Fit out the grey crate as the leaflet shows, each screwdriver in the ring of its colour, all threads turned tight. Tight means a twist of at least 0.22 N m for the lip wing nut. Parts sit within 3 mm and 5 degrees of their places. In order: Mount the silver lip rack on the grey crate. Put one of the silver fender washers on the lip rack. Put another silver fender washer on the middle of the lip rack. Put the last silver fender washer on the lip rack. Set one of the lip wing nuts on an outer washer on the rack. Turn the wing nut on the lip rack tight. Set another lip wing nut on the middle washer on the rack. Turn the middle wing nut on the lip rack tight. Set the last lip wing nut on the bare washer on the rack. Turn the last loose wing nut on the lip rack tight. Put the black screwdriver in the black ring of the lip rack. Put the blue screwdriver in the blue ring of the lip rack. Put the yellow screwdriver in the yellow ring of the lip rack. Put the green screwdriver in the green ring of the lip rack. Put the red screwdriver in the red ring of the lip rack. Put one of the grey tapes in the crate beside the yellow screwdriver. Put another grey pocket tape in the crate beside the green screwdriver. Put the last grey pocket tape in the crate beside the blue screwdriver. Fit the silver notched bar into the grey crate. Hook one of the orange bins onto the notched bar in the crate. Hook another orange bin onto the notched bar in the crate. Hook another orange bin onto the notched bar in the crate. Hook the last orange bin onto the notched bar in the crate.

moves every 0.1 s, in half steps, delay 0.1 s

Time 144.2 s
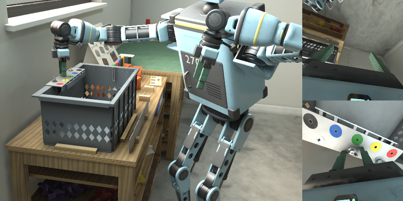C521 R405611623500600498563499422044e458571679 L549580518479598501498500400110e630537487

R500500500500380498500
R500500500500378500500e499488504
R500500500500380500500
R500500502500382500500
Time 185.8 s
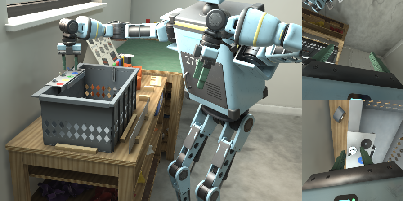C521 R408611647500600498593500537044e463569701 L549580518479598501498500400110e630537487

R500500500500386500500e500490502
R500500500500386500500
R500500500498386500500
R500502500498384500500
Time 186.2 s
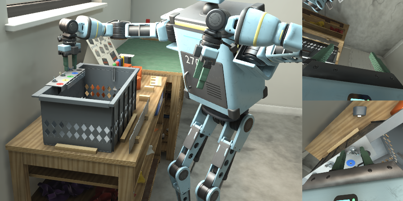C521 R408611647500600498533502594044e464568701 L549580518479598501498500400110e630537487

R500500500500384500500
R500500500500394500500
R500500498500414500500
R500500500500452500462
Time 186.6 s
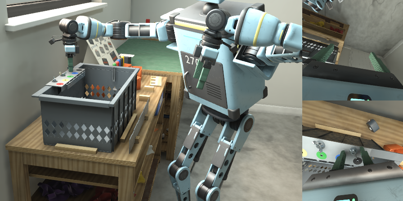C521 R408611647500600498459502591044e464568701 L549580518479598501498500400110e630537487

R500500500500504500500
R500500500500552500500e500494502
R500500500500588500500
R501500496500608500500
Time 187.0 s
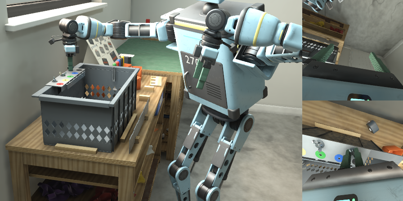C521 R408611647500600498487502599012e464568701 L549580519479598501498500400110e630537487

R501500496500616500500
R501500496500616500500
R501500496500614500500
R501498496500616500500e500498500
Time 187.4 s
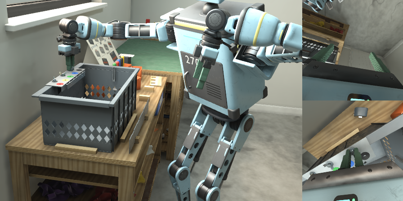C521 R408611648500600498565501576012e464569701 L549580519479598501498500400110e630537487

R501498496500618500500
R501498494500616500500
R501498494500616500500
R501498494500618500500
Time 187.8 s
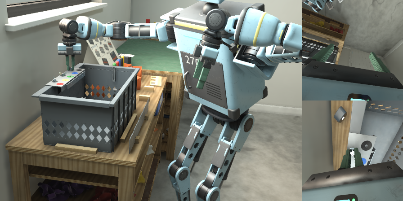C521 R408611648500600499600500500012e464569701 L549580519479598501498500400110e630537487

R501498494498616500500
R499498494498616500500e500498500
R499498494500616500500
R499498494500618502500
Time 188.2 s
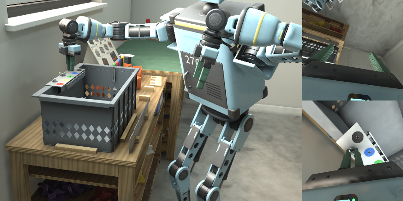C521 R408612648501600499566499425012e464570701 L549580519479598501498500400110e630537487

R499498494500616502500
R499498494498618502500
R499498494498616502500e500500500
R499498496498614500500
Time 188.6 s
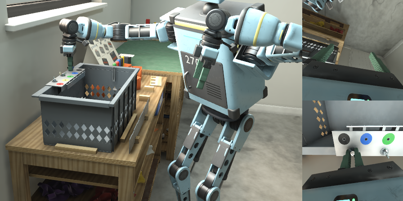C521 R408612647500600499487499401012e464571700 L549580519479598501498500400110e630537487

R499498496500616500500
R499498496500618500500
R499498496500618502500
R499498496500616502500e500500500
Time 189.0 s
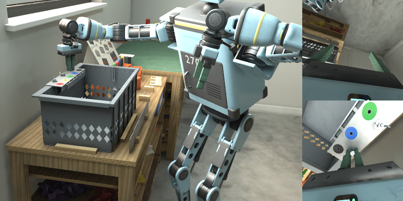C521 R408612647500600498416500445012e464572700 L549580519479598501498500400110e630537487

R499498496500616500500
R499498496500616500500
R499498496500610500500
R499496496500588500500
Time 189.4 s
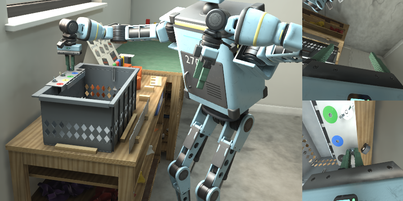C521 R408612647500600498403501525012e464573700 L549580519479598501498500400110e630537487

R499496496500560500500
R501496496500530500500
R501496496500510500500
hold
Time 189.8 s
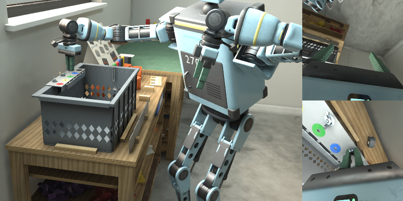C521 R408612647500600498414501551012e464574699 L549580519479598501498500400110e630537487

hold
R500500500
hold
hold
hold
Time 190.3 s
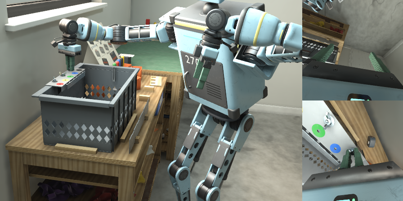C521 R408612647500600498414501551012e464574699 L549580518479598501498500400110e630537487

R502498498500472500532
R501496496500442500500
R501496496500412500500
R500500500500392500500
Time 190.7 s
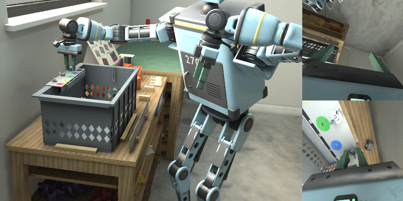C521 R408611647500600498401500515040e464573699 L549580518479598501498500400110e630537487

R500502502500384500500
R500500502498384500500
R500500500498384500500e499488504
R500500500500384500500
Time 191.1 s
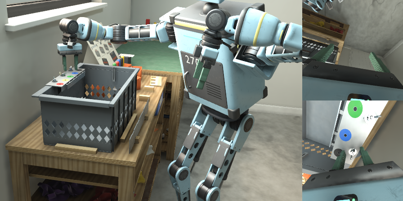C521 R408611647500600498424499435044e464572700 L549580518479598501498500400110e630537487

R500498498500386500500
R500500500500386500500
R500500500500384500500
R500500500500384500500
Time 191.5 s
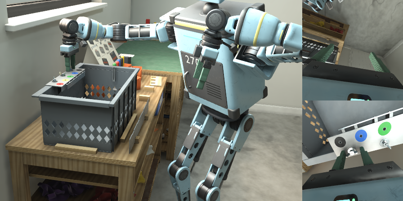C521 R408611647500600498500498400044e464571700 L549580518479598501498500400110e630537487

R500500500500386500500
R500500500500386500500e498490502
R500500500500384500500
R500500500500386500500
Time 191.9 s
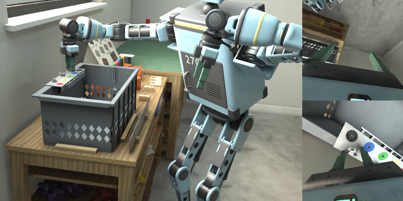C521 R408611647500600498575499434044e464570701 L549580518479598501498500400110e630537487

R500500500500386500500
R500500500500384500500
R500500500500386500500
R500500500500384500500e500492502
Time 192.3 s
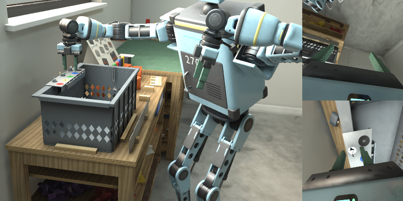C521 R408611647500600498599500513044e464570701 L549580518479598501498500400110e630537487

R500500500500384500500
R500500500500386500500
R500500500500384500500
R500500500500384500500
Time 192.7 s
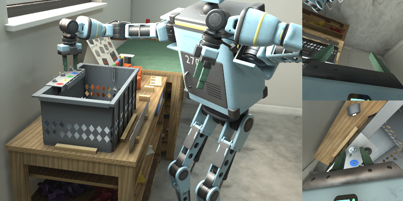C521 R408611647500600498555501584044e464569701 L549580518479598501498500400110e630537487

R500500500500386500500
R500500500500386500500e500492502
R500500500500388500500
R500500500498402500500
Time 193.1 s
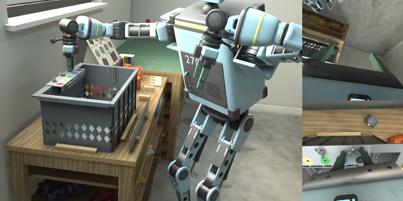C521 R408611647500600499474501597044e464568701 L549580518479598501498500400110e630537487

R500502500500428498462
R498498500500482500500
R500498500500536500500
R502500498498578500500
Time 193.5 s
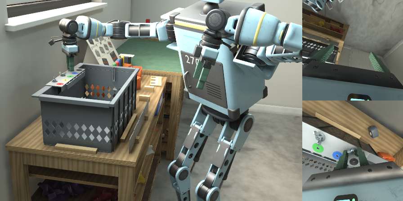C521 R408611647500600498452502588022e464568701 L549580518479598501498500400110e630537487

R502500498500604500500
R501500496500614500500e498498498
R501500496500616500500
R501500496500616500500
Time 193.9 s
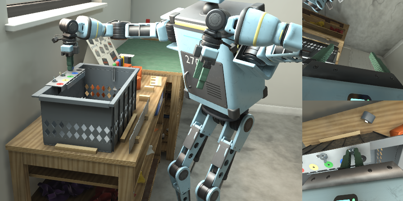C521 R408611647500600498534502594012e464568701 L549580519479598501498500400110e630537487

R501500496500616500500
R501500496500618500500
R501500496500618500500
R501500496500616500500e500498500
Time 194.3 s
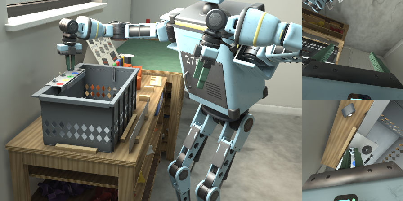C521 R408611647500600498593501536012e464570701 L549580519479598501498500400110e630537487

R501500496500618500500
R501500496500616500500
R501500496500616500500
R501500496500618500500
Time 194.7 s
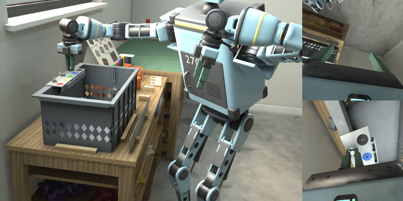C521 R408611647500600498588499453012e464570701 L549580519479598501498500400110e630537487

R499500496500616500500
R499498496500618500500e498500496
R499498496500618500500
R499498496500616500500
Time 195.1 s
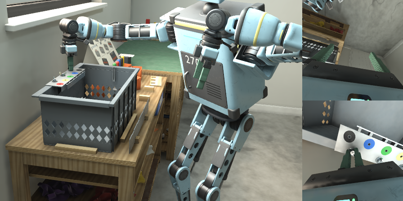C521 R408611647500600498522498402012e464571701 L549580519479598501498500400110e630537487

R499498496500614500500
R499498496500616500500
R499498496500616500500e500500498
R499498496500618500500
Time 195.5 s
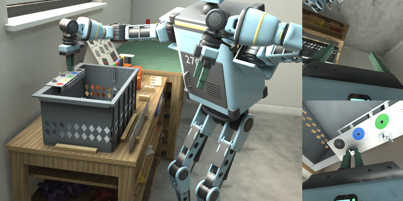C521 R408611647500600498441499419012e464572700 L549580519479598501498500400110e630537487

R499498496500618500500
R499498496500618500500
R499498496500616500500
R499498496500614500500e498500496
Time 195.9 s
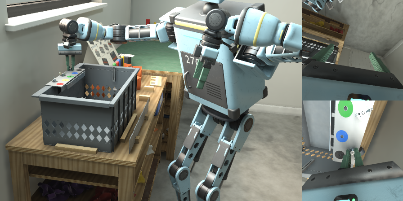C521 R408612647500600498400500492012e464573700 L549580519479598501498500400110e630537487

R499498496500600500500
R499498496500582500500
R501498496500552500500
R501498496500522500500
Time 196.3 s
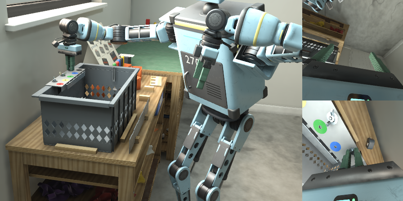C521 R408612647500600498412501548012e464574700 L549580519479598501498500400110e630537487

hold
hold
R500500500
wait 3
R502498498500476500532
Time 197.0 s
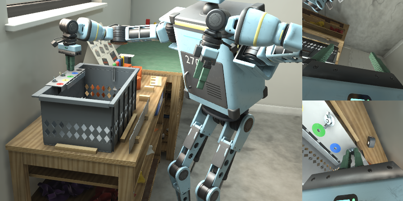C521 R408612647500600498413501550012e464574700 L549580518479598501498500400110e630537487

R501498496500448500500
R499498496500420500500
R500500500500400500500
R500500500500390500500
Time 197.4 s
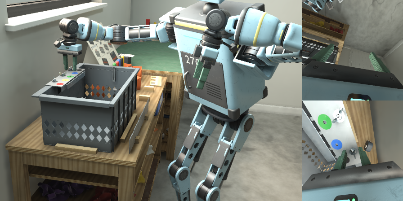C521 R408611647500600498400500508044e464573699 L549580518479598501498500400110e630537487

R500500500500388500500
R500500500500388500500e498490502
R500500502500388500500
R500500500500388500500
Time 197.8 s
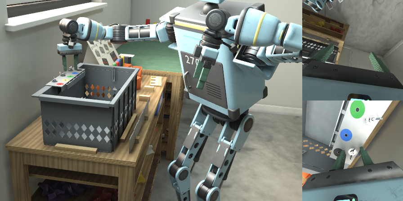C521 R408611647500600498427499431044e464572700 L549580518479598501498500400110e630537487

R500500500500388500500
R500500500500388498500
R500500500500386498500
R500500498500386500500e500490502
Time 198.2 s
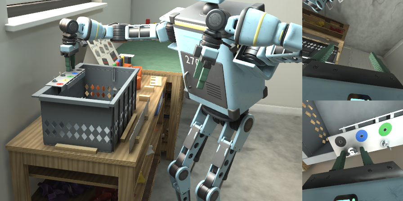C521 R408611647500600498502498400044e464572700 L549580518479598501498500400110e630537487

R500500500500388500500
R500500502500388500500
R500502500500388500500
R500500500498388500500
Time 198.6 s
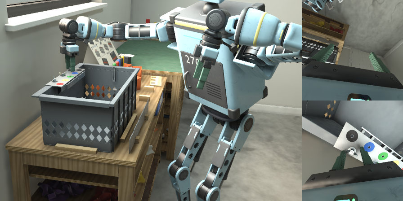C521 R408611647500600499575499434044e464570700 L549580518479598501498500400110e630537487

R500500500500388500500
R500500500500388500500
R500500500500388500500e498490502
R500498500500386500500
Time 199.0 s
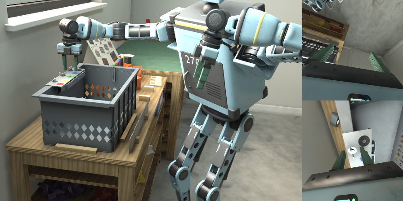C521 R408611647500600498599500511044e464569701 L549580518479598501498500400110e630537487

R500498500500386500500
R500500500500386500500
R500502500500388500500
R500500500500390500500
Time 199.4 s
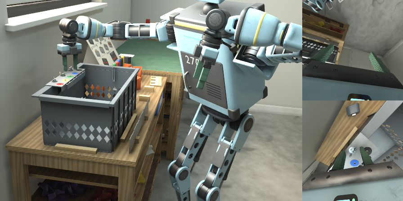C521 R408611647500600499557501582044e464569701 L549580518479598501498500400110e630537487

R500500500500390500500
R500500500500388500500e500492502
R500500500500392498500
R500498500498410498500
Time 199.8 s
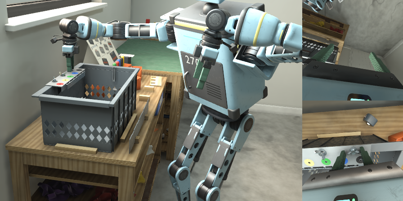C521 R408611647500600499479501598044e464568701 L549580518479598501498500400110e630537487

R500502500498438500462
R500500500500486502500
R500500500500536500500
R499498496500578500500
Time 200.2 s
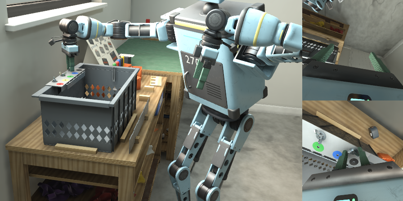C521 R408611647500600498452501588019e464568701 L549580519479598501498500400110e630537487

R499500496500602500500
R499500496500610500500e500498500
R499500496500614500500
R499500496500614500500
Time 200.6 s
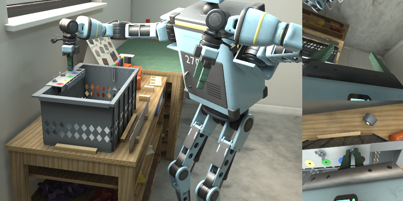C521 R408611647500600498522502597012e464568701 L549580519479598501498500400110e630537487

R499500496500614500500
R499500496500614500500
R499498496500614500500
R499498496502616500500e500498498
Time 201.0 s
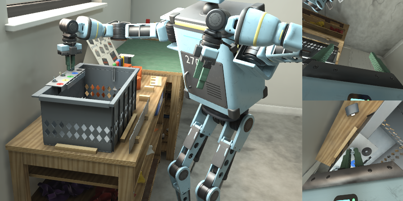C521 R408611647500600498582501558012e464569701 L549580519479598501498500400110e630537487

R500498498502614500500
R500498498500612500500
R499498496500612500500
R501498496500614500500
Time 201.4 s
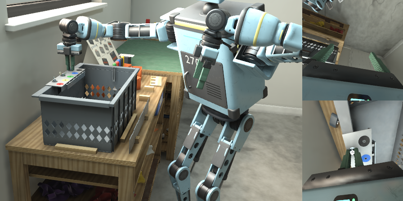C521 R408611647500600498598499478012e464570701 L549580518479598501498500400110e630537487

R501498496500614500500
R501498496500614500500e500500500
R501498496500614500500
R501498496500616500500
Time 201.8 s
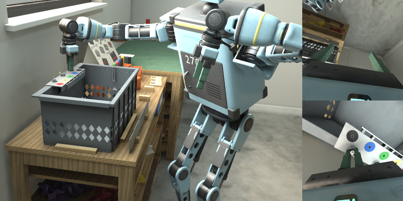C521 R408612647500600498540498409012e464571700 L549580519479598501498500400110e630537487

R501498496500612500500
R500500500500472500500
hold
hold
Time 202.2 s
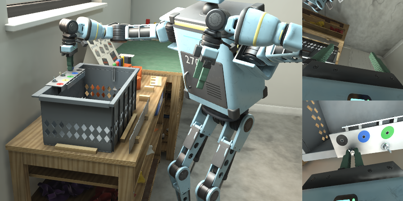C521 R408612647500600499510499401013e464571700 L549580518479598501498500400110e630537487

R500500498
hold
hold
R500500498500504500500
R500500498500508500500
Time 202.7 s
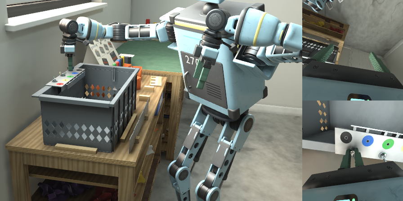C521 R408612647500600499522499403013e464571700 L549580519479598501498500400110e630537487

R500500498500510500500
R500500500500508500500
hold
hold
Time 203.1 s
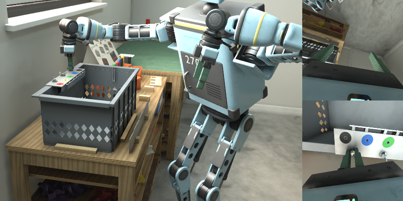C521 R408612647500600499517499401013e464572700 L549580518479598501498500400110e630537487

R500500498500502500500
hold
hold
R500500500500508500500
